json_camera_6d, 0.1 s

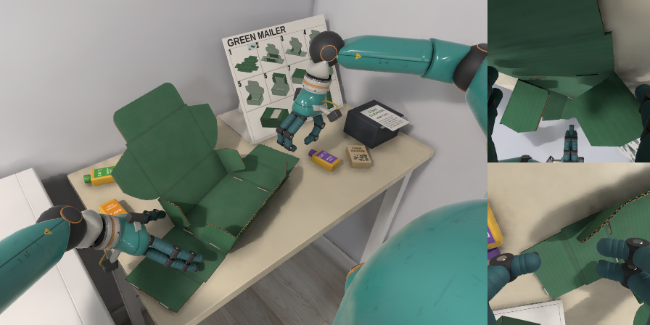R 130 -39 862, -18 84 52, -75 23 -62, 48, tips 0 -33 130, 12 32 130, -12 32 131. L -138 152 730, 61 21 76, -59 -52 62, 126, tips 0 76 145, 12 -75 146, -12 -75 146. Base. Camera 617, 2 -77 -64
{"right": {"position": [0.130, -0.039, 0.862], "rotation": [0.635, 0.501, -0.588, -0.752, 0.226, -0.619], "gripper": 0.048, "thumb": [0.000, -0.033, 0.130], "index": [0.012, 0.032, 0.130], "middle": [-0.012, 0.032, 0.131]}, "left": {"position": [-0.138, 0.152, 0.730], "rotation": [-0.530, 0.825, 0.195, -0.585, -0.522, 0.620], "gripper": 0.126, "thumb": [0.000, 0.076, 0.145], "index": [0.012, -0.075, 0.146], "middle": [-0.012, -0.075, 0.146]}, "base": [0.000, 0.000, 0.000]}

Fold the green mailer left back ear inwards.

{"right": {"position": [0.129, -0.035, 0.855], "rotation": [0.729, 0.470, -0.497, -0.664, 0.314, -0.678], "gripper": 0.041, "thumb": [0.000, -0.028, 0.130], "index": [0.012, 0.027, 0.131], "middle": [-0.012, 0.027, 0.131]}, "left": {"position": [-0.150, 0.147, 0.711], "rotation": [-0.591, 0.798, 0.113, -0.586, -0.522, 0.621], "gripper": 0.126, "thumb": [0.000, 0.076, 0.145], "index": [0.012, -0.075, 0.146], "middle": [-0.012, -0.075, 0.146]}, "base": [0.000, 0.000, 0.000]}
